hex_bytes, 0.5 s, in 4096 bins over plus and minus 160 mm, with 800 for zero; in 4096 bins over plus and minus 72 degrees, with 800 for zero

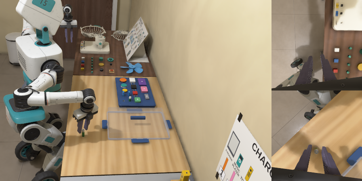R -193 1041 1161, -15 98 15, 71 0 70, 32. L -449 930 2081, 0 100 1, 96 0 28, 26. Base. Camera 1091, 5 55 84, 100 -10 0

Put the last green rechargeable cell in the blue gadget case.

7F67F883C800800800FF3800800800800800800CC8800800800
